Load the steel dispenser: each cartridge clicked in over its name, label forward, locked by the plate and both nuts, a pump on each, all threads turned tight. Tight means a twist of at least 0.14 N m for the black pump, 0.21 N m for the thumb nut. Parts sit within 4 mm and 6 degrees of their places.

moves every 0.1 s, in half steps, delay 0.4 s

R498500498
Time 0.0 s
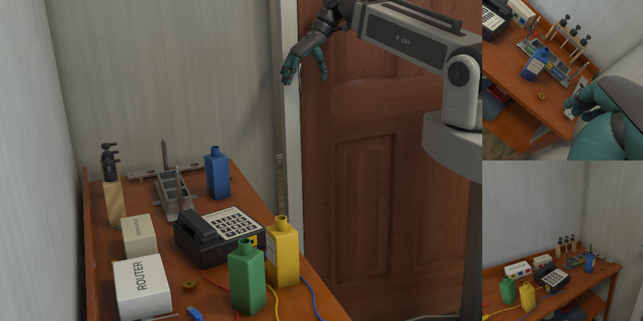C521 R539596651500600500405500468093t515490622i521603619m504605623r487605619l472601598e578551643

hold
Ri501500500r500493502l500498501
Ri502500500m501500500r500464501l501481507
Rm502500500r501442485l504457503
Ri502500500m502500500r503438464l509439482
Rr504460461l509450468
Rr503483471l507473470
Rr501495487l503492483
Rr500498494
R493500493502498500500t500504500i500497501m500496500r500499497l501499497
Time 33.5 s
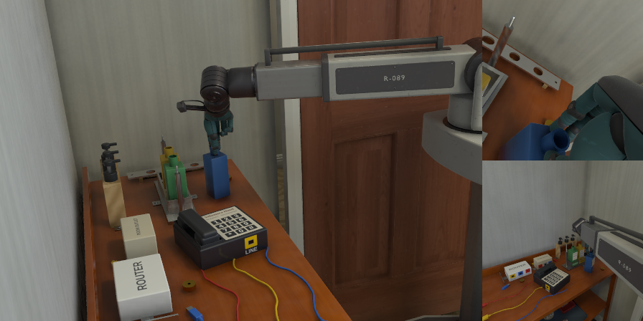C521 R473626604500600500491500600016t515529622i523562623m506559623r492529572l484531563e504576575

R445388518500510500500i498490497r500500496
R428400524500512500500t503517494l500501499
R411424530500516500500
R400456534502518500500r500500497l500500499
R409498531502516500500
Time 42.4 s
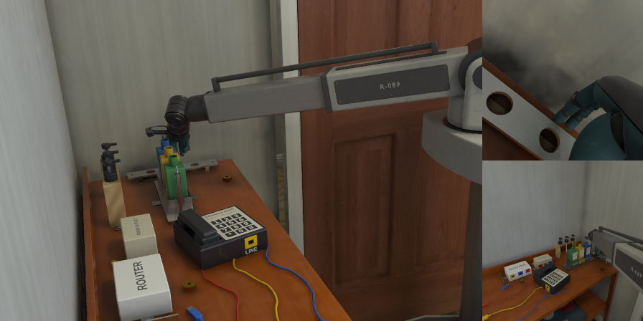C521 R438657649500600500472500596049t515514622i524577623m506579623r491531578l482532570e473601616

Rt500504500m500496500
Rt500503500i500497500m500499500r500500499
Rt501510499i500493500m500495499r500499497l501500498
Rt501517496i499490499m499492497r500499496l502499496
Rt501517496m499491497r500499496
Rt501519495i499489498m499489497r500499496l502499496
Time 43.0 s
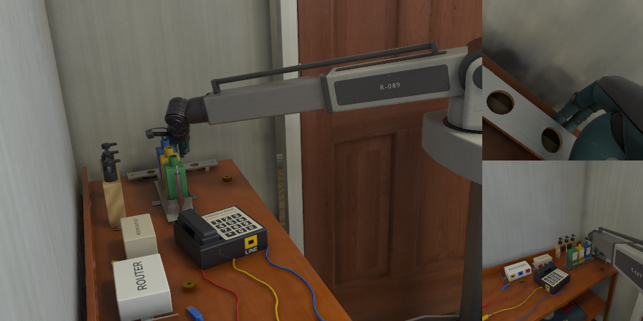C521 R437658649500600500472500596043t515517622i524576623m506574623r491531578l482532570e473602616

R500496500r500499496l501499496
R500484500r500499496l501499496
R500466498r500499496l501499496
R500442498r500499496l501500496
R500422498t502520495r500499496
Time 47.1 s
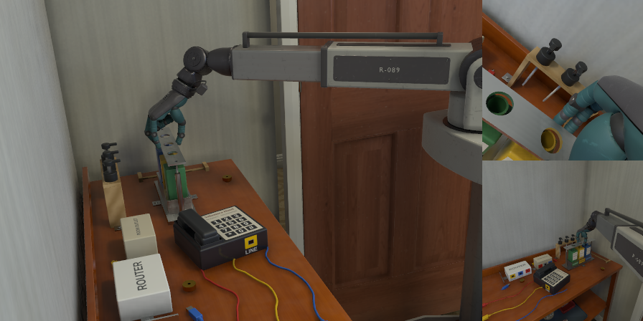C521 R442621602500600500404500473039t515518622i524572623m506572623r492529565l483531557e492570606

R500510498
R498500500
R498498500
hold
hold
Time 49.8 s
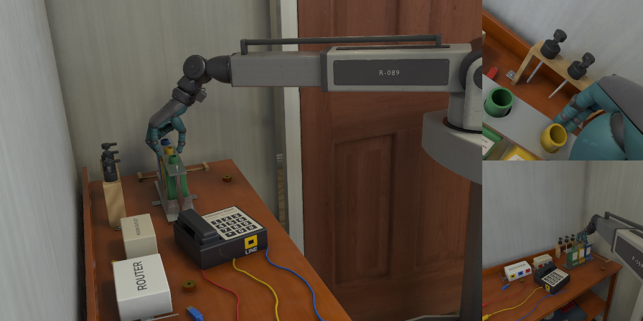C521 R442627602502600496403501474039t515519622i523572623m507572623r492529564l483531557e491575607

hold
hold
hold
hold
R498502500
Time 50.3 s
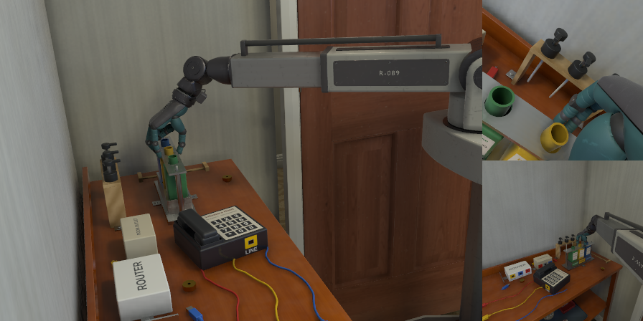C521 R442627602502600496403501474039t515519622i524572623m507573622r492529564l483531557e491576608

R498506500t501515496i499493499m499493498
R500506498500498500500t500505499i500498500m500498500r500500499
Rt500499500i500501500m500501500r500500499l500500499
R500504500500498498500r499500500l500500499
R498502500i500501500m500502500r499500500l500500501
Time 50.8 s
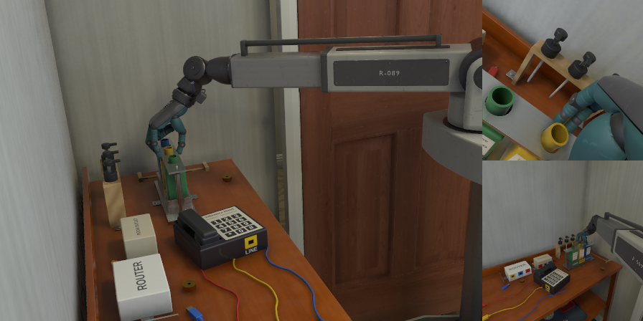C521 R442627602502600496403501474039t515518622i524572623m507572623r492529564l483531557e491576607

R498490498t500499500i500501500r500500501l500500501
R500474498t500505499m499500500r499503514l499501515
R501460494500504500500t501512498i499496500m500496499r500502511l500501512
R504454484500508500500t501519496i499492499m500492498r500501504l501500506
R516462456500516500500t500499501i500500501m500500501r500501504l500501505
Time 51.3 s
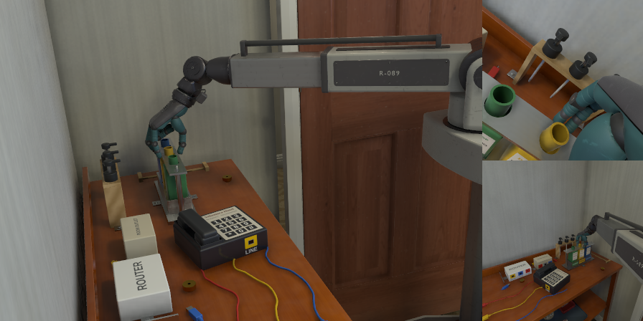C521 R442627602502600496404501473042t515516622i524573623m507573622r492528564l483531556e491576608

R527476427502524500500t499497501i500501500m500502501
R536492404502528500500t499492502i500504500r499501503l500501502
R540502389502530500500l500501502
R543508383502530500500i500501500m500501500
R543512385500530500500
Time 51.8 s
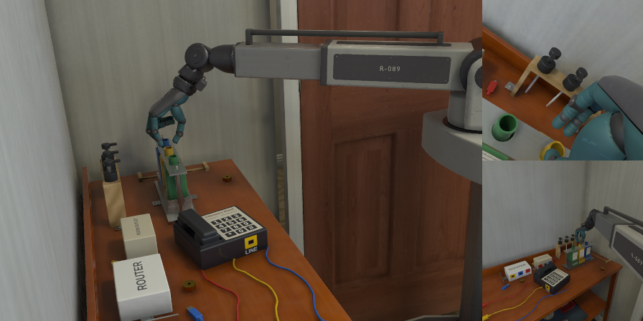C521 R445617595502600496402501482029t516527621i523571623m506570622r492530576l482531568e494568602

R541514385500530500500
R541516385500530498500
R543518385500530498500
R540520387500528500500
R540522387500528500500
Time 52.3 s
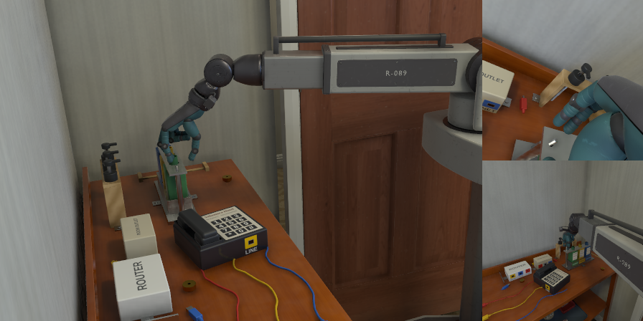C521 R455618567500600497400500508036t515522622i523573623m506573623r491531578l482532570e508568570

R540522387500528498500
R540524387500528498500
R540528389500530500500
R540532391500530500500
R537536394500528498500
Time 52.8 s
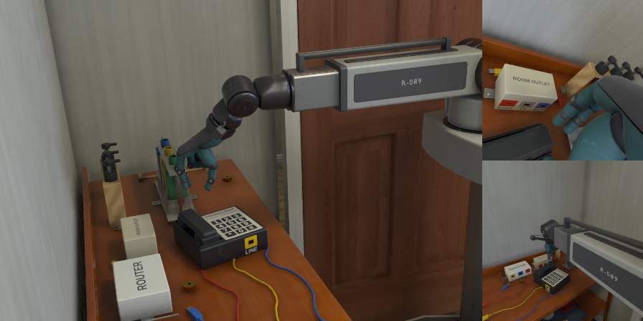C521 R469623532499600498407500538036t515522622i523573623m506573623r491531578l482532570e519572536

R534542406500528498500
R525544425500524498500
R514540456500516498500
R505530482500510498500
R501516496
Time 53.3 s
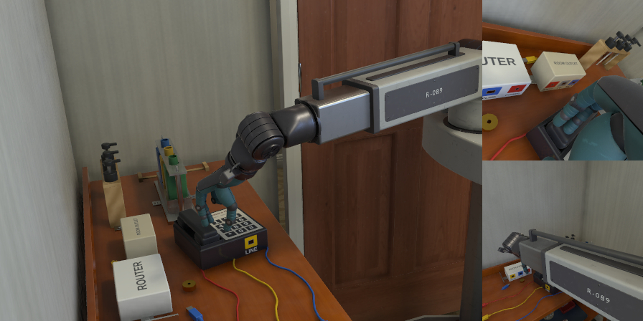C521 R480632501499600500421499562036t515522622i523573623m506573623r491531578l482532570e526579504

hold
R500500502498500500500
hold
R498500502 B501500500
B509497500
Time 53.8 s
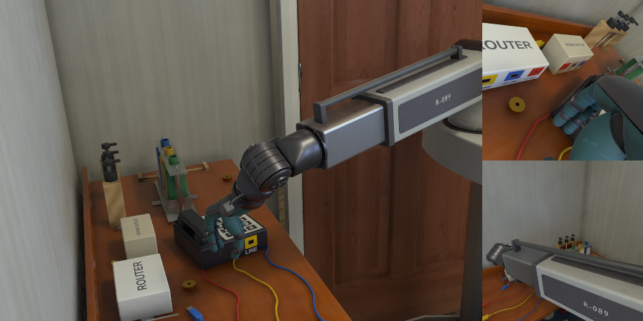C521 R484640493499600501429499571036t515522622i523573623m506573623r491531578l482532570e526587490

B523492500
B536488500
B540487500
B535489500
B522493500
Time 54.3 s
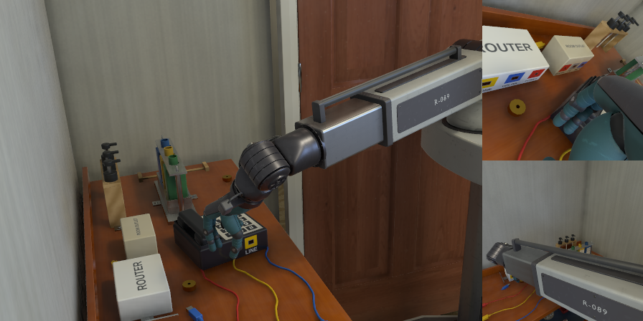C521 R482640492499600500429499571036t515522622i523573623m506573623r491531578l482532570e525587491

hold
hold
hold
hold
hold
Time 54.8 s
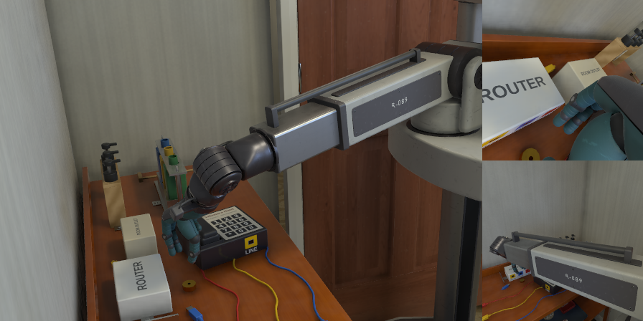C521 R462641492500600500429500571036t515522622i523573623m506573623r491531578l482532570e506587491

hold
hold
R500510502
R500524502
R498538502
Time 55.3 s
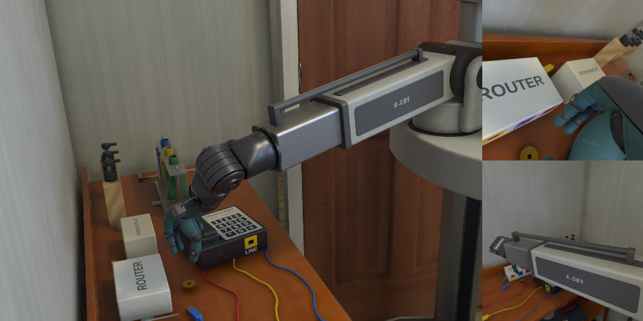C521 R463640492499600500429500571036t515522622i523573623m506573623r491531578l482532570e506587491

R498548502
R500542502
R500528502
hold
hold
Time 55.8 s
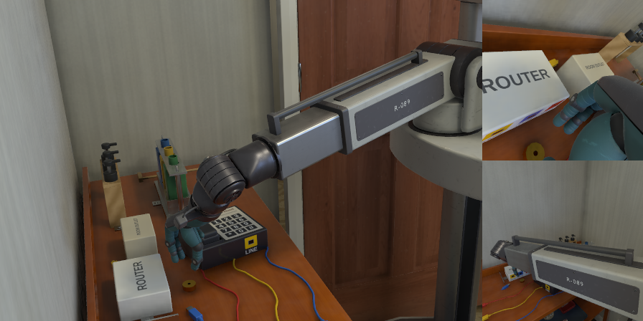C521 R463645492499600500429500571036t515522622i523573623m506573623r491531578l482532570e506591491

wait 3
R498502502
hold
R498500502
hold
hold
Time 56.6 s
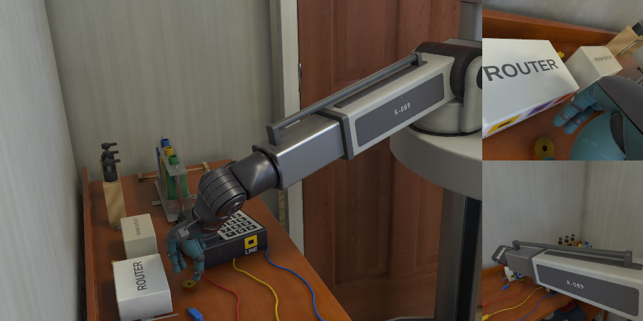C521 R464652493499600500429500570036t515522622i523573623m506573623r491531578l482532570e506596491

R500514502t500502500i500498500m500499500
R498530502t500505500i500495500m500496500
R498534502
R498530502t500504500i500495500m500496500
R500518502t500504500i500495500m500496500
Rt500499500i500495500m500496500
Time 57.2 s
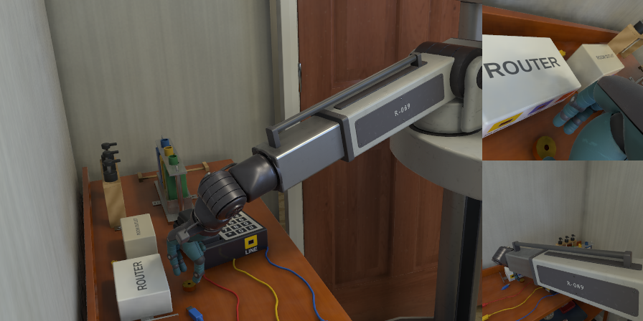C521 R464654493499600500429500571035t515523622i523572623m506573623r491531578l482532570e506598491

R498500500t500498500i500495499m500496500
Ri500500499m500496500
Ri500501500m500496500
Rm500496500
Ri500502500m500496500
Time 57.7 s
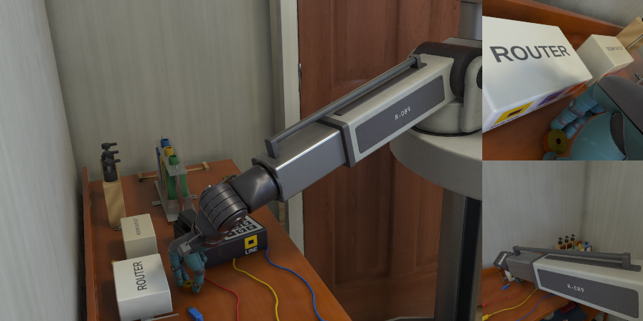C521 R464659493499600500429500570024t515527622i524565623m506566623r491531578l482532570e506603491

Rm500495500
Rt500505499i500498499m500499499
Rt501509498i500495500m500499499r500499496l501500497
Rl502499496
Rm500497499r501499496
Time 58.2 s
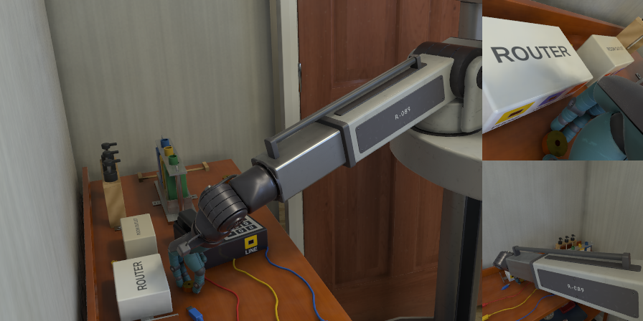C521 R463659493499600500429500570024t515524622i524566623m506561623r491531578l482532570e505603491

Rt500507498i499496499m500495498r501499496l502499496
Rt500509498i499495499m499494498r500499496l501499496
Rr500499496
R498498502t501510498i499495499m499494498r500499496l501499496
R498486502r500499496l501500496
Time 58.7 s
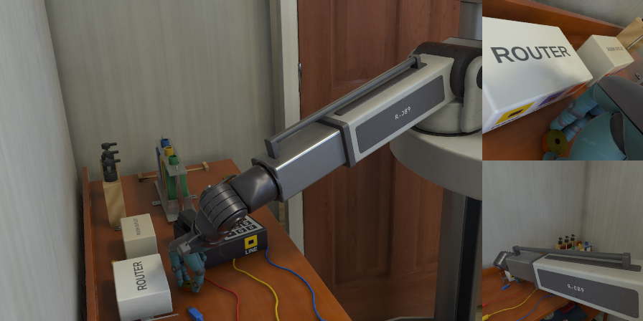C521 R463659493499600500429500570021t515527621i524564623m507562623r492530575l483531566e505603491

R499470504500498500500
R499446510500490500500r500499496
R497424522500478500500t501511497i499494499r500499496l500501498
R491412545500466500500t501513496i499493498m500494497r500500496
R488412571500456500500t501514496i499492498m500493497
